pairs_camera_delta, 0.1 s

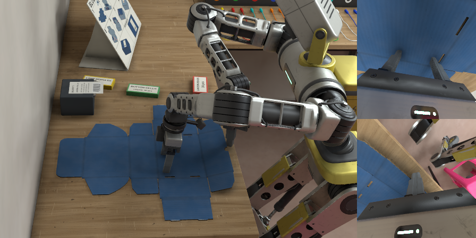R 163 73 1795, -5 82 57, 91 27 -32, 0. L -39 124 1719, -20 82 55, 9 57 -82, 75. Base. Camera 1093, 5 -82 -57

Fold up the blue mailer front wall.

R: position x=-13 y=-20 z=-15 rotation rx=+0.0 ry=+0.4 rz=+0.3 | L: position x=+0 y=+10 z=+7 rotation rx=+0.1 ry=+0.3 rz=-0.1 grip=+1 | base forward=+0 left=+0 turn_left=+0.0
